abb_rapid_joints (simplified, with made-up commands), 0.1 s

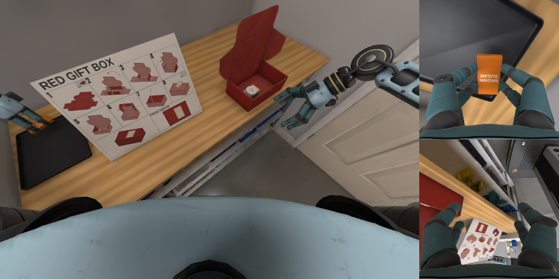R joints 91 80 -96 106 -58 72 19, 431 -268 959, 0 57 -82, -100 0 0, 96, tips 19 -56 131, 19 56 131, -19 56 131, -19 -56 131. L joints 85 74 -92 45 -86 84 29, 424 664 903, 0 0 -100, 53 85 0, 34, tips 18 25 130, 19 -25 131, -19 -26 131, -19 24 130. Torso joints 678. Base. Head 0 63. Camera 116 0 1358, 46 0 -89, -1 -100 0
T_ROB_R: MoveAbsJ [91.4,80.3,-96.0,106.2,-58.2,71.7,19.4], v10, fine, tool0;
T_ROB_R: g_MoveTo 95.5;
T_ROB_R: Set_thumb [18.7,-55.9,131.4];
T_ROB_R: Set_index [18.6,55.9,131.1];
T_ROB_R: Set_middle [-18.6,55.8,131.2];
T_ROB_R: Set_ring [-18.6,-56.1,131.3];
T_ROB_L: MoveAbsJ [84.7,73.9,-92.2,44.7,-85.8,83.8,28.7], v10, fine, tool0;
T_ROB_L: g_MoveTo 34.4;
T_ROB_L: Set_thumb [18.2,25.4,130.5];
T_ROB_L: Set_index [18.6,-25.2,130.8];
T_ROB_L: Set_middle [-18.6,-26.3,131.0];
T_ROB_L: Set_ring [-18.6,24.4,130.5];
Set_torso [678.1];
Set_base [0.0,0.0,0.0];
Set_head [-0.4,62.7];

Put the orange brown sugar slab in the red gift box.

T_ROB_R: MoveAbsJ [91.4,80.2,-96.0,106.1,-58.2,71.7,19.4], v10, fine, tool0;
T_ROB_R: g_MoveTo 95.7;
T_ROB_R: Set_thumb [18.7,-55.5,131.3];
T_ROB_R: Set_index [18.6,56.2,131.4];
T_ROB_R: Set_middle [-18.6,55.5,131.5];
T_ROB_R: Set_ring [-18.6,-56.0,131.3];
T_ROB_L: MoveAbsJ [86.0,74.0,-92.7,44.9,-86.2,84.8,28.8], v60, fine, tool0;
T_ROB_L: g_MoveTo 19.7;
T_ROB_L: Set_thumb [18.2,16.6,127.7];
T_ROB_L: Set_index [18.6,-10.4,126.4];
T_ROB_L: Set_middle [-18.6,-11.5,126.8];
T_ROB_L: Set_ring [-18.6,10.8,126.2];
Set_base [0.0,-0.1,0.0];
Set_head [-0.3,62.6];
